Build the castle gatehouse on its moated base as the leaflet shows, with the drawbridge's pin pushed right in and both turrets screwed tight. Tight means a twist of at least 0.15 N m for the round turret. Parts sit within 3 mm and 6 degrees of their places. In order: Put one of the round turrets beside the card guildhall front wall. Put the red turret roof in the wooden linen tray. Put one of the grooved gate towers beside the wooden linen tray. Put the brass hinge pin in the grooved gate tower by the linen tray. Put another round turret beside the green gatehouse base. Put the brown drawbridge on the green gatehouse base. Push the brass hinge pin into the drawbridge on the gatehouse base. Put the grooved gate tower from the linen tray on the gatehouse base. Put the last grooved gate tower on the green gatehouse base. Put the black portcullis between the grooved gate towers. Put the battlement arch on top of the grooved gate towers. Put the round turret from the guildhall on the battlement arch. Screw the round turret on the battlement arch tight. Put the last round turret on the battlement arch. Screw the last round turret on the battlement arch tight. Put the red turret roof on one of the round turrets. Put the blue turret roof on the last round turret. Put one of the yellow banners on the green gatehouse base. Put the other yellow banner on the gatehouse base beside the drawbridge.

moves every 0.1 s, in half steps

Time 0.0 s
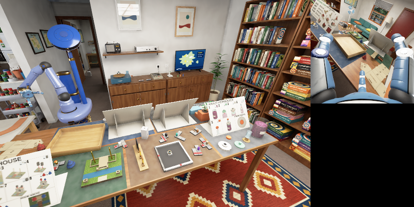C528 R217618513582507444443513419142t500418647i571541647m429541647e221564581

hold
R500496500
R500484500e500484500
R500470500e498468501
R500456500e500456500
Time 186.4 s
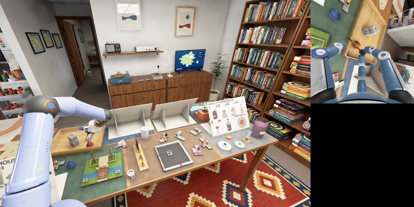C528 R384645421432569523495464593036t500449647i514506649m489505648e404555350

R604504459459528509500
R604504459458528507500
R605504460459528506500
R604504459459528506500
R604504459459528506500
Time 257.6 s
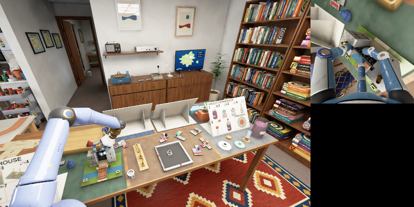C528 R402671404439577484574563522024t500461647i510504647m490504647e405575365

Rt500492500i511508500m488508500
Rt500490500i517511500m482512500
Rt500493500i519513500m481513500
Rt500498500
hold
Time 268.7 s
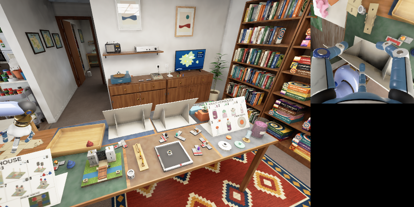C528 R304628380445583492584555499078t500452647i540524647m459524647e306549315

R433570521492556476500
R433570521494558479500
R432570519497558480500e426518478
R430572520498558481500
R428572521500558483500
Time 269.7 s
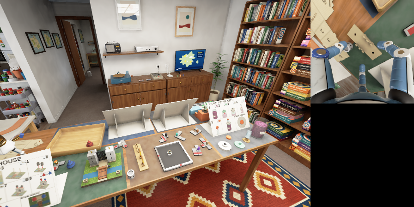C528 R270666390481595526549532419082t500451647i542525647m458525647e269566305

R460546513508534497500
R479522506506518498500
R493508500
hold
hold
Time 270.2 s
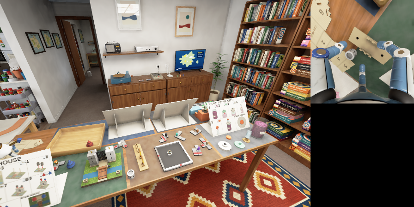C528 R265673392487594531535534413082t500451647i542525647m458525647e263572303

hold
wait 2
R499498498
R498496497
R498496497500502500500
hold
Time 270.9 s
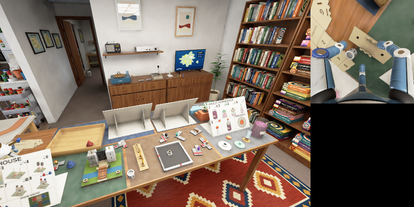C528 R264672392488594532535534413082t500451647i542525647m458525647e263571303

hold
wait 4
R502520503e496514508
R502542506501498502500e496524518
R503554508e498528524
R506550508e501526524
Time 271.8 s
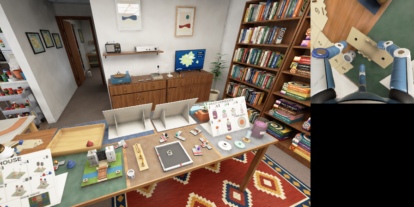C528 R264679393487594532535534413082t500451647i542525647m458525647e262575306

R504538505e499522518
R501528504
R500522503
R498520501
hold
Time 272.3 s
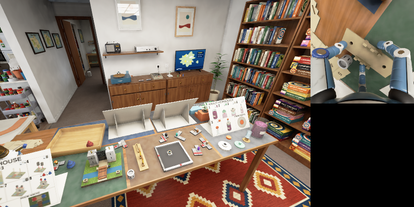C528 R265687394487594532535534413082t500451647i542525647m458525647e262580309

hold
hold
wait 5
Ri492495500m508495500
Ri496497502m504497502
Ri496497502m504497502
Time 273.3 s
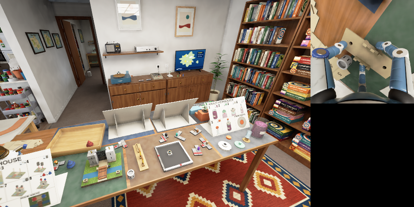C528 R265688394487594532535535413075t500451647i538522647m462522647e262580309

Ri496497502m504498502
Ri496497502m505498502
Ri495498502m505498502
Ri495498502m504497502
Rm505497502
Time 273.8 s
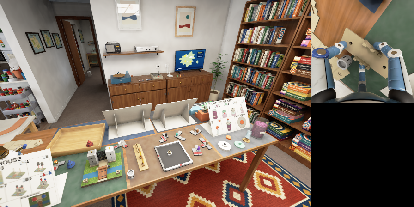C528 R265688394487594532535535413070t500451647i535519651m465520651e262580309

Ri495499502
Ri493499501m506498501
Rm508499500
hold
R501500502500498500500
R501482502500492497500
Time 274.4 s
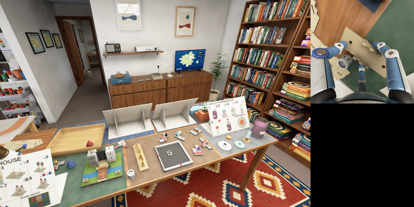C528 R265687394487594532536534413068t500451647i534519653m466518653e262580309

R500458500501484494500
R499422498504466485500
R499396498504446475500
R500384500503436470500e508454464
R501380502503432470500e511456469
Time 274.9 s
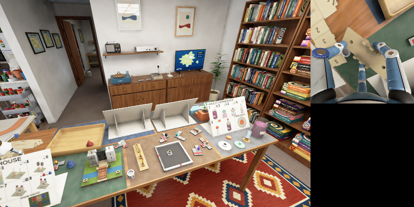C528 R265667394490595530568529433069t500451647i534519653m466518653e264570303

R501380502500432470500
R503384500500432470500
R513394500498434471500
R527408502498432471500
R552432506497432472500
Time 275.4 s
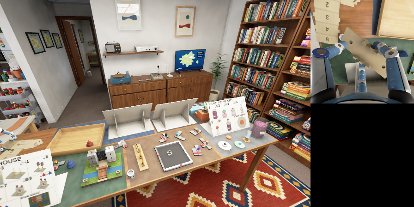C528 R267639394497596528599507487069t500451647i534519653m466518653e270559298

R572454506495432474500
R593476507495432474500
R607490509495432474500e546478521
R614498509494432475500e546482525
R616498508491432474500
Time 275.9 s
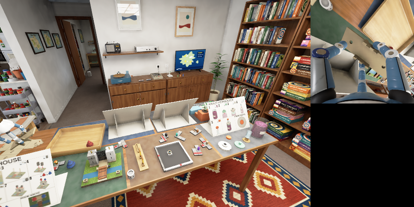C528 R292633396503597525587485547069t500451647i534519653m466518653e283551302

R616498508491432474500
R616500508492432476500
R616500508490432477500
R616498508488432477500
R616500508488432477500
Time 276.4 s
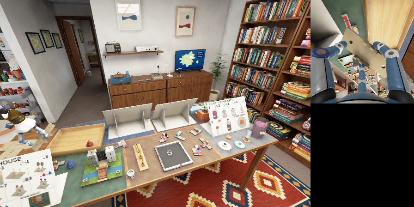C528 R322633398510597521539476589069t500451647i534519653m466518653e298548309

R614500509488432477500e552504529
R614498509487432480500e552508529
R614498509484432479500
R616500508484432479500
R616500508484430479500
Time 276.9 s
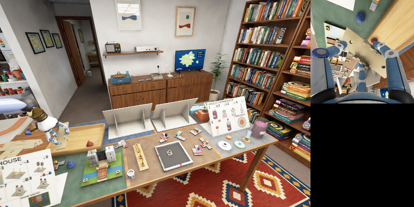C528 R353633401516597518475486596069t500451647i534519653m466518653e313550317

R616500508483432480500
R616500508483432480500
R614500509481432482500
R614498509481432482500
R613500507480432483500
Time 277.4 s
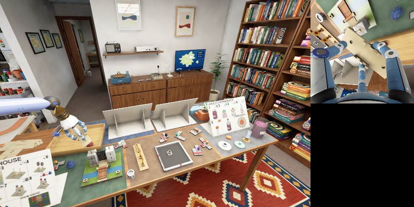C528 R383633403523596515423508564069t500451647i534519653m466518653e331556324

R609504508480432483500
R596516508480432483500e557540522
R580532507478432484500e547542522
R552562506476432485500
R530584503476436485500
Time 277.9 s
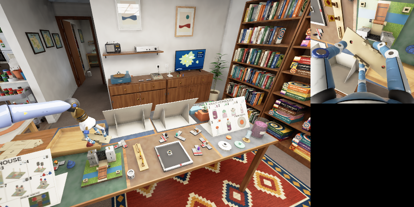C528 R407640405528595512404528505069t500451647i534519653m466518653e345567330

R511582502480446487500
R501564502487460490500
R497536500494480495500
hold
hold
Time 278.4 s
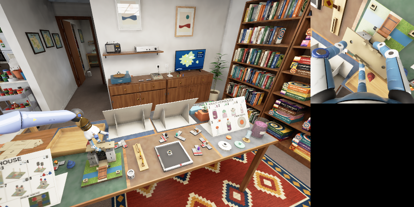C528 R408654405532594511409533474069t500451647i534519653m466518653e347571333

R500498500500500500500
hold
hold
hold
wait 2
R493504500501498494500
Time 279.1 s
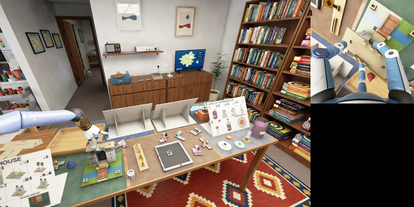C528 R408653405532594511410533474069t500451647i534519653m466518653e347571333

R486506501501496492500
R483508500501498492500
R490508500500498493500
hold
R497502500
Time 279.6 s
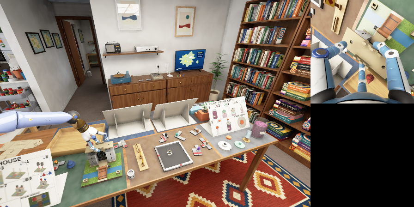C528 R406655406537592512412539472069t500451647i534519653m466518653e342570333

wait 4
R500498500
hold
hold
hold
R498504501
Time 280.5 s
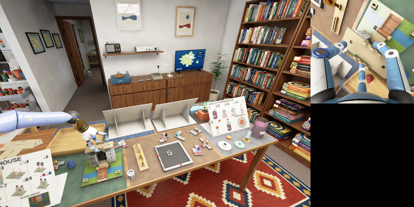C528 R406655405537592512412539472069t500451647i534519653m466518653e342570333

R497508500500502500500
R497512500
R500512500
R500510500
R500508500
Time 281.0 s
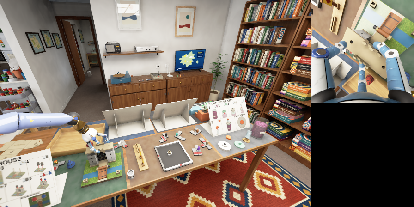C528 R405658406537592511412539472069t500451647i534519653m466518653e342571334

R499510498
R500510500
R500512500
R500514500
R500516500
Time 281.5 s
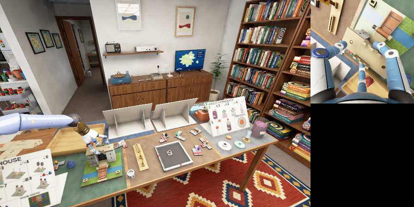C528 R405661405537592511412539473069t500451647i534519653m466519653e342572335

R500514500
R500510500
hold
hold
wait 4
R500502500500500497500
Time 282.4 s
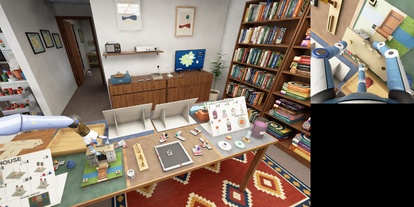C528 R405663405537592511412539473068t500451647i535518653m467517653e342573335

R500500500501500494500
R500500500501500494500
R500498500499500496500
R500498500499500496500
R500498500501500494500
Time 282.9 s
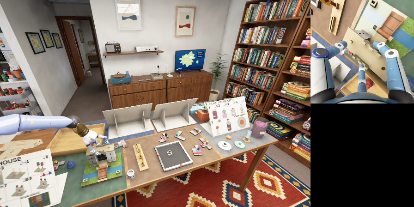C528 R405663405541591511414542473068t500451647i535519653m467518653e340573335

hold
hold
R500498500499500498500
hold
hold
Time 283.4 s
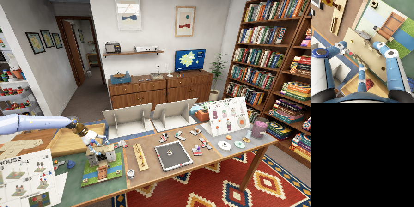C528 R405662405543590511415544472068t500451647i535519653m467518653e339573336

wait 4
Ri496499500m504500500
hold
R502500499
Rm505499499
R500502500
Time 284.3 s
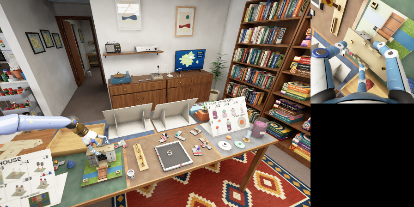C528 R405663405543590511415544473069t500451647i535519654m466519653e339573336

R499502498i496500499m503499499
R499502498
R500502500
R500504500
R500504500
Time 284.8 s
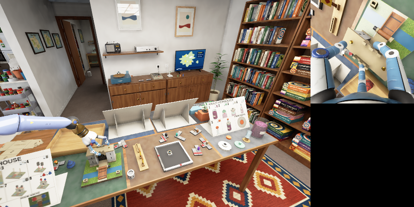C528 R405664405543590511415544472069t500451647i535519653m466519653e339573336

R500502500
R500502500
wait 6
Ri498500500m502500500
Ri500500501m501500500
Rt500499500i501501500m499501500
Rt500498500i501501499m498501499
Rt500497500i502501499m497502499
Rt500496500i503502499m497502499
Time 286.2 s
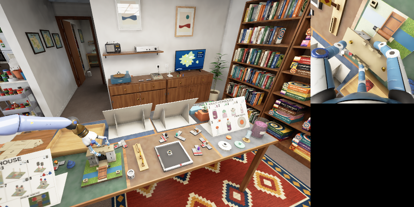C528 R405664405543590511415544473072t500449647i536520653m464519652e339573336

R500500500t500492500i503502497m497503497
Rt500490500i505503495m495504496
Rt500493500i506504495m493505496
Rt500498500i504503497m496503498
Rt500502499i501501498m499502498
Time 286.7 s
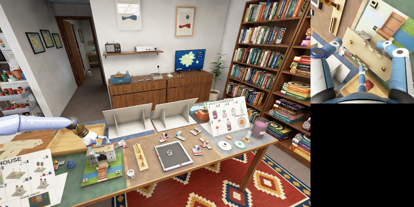C528 R405664405543590511415544473089t500439647i542524647m458524648e339573336

Rt500504499m501500499
Rt500504500
Rt500504500i499500500
R500490500t500505500
R500474500t500505500m501500500
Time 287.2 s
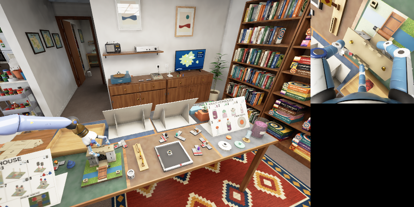C528 R405663405543590511415544472083t500446646i541524647m459524647e339573336

R500462500t500505500
R499458498t500505500
R500466500t500505500
R500482500t500503500
hold
